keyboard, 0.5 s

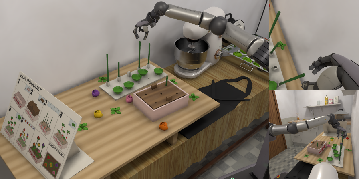R 53 815 1570, 1 100 0, -89 0 46, 28, tips 13 19 105, 20 60 105, 5 59 106, -8 34 55. Base. Camera 1167, 1 59 80, 100 -2 0

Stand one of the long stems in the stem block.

> a4 f14 s5 i1 x11 thumb 0 5 0 index 0 -5 0 middle 0 -6 0
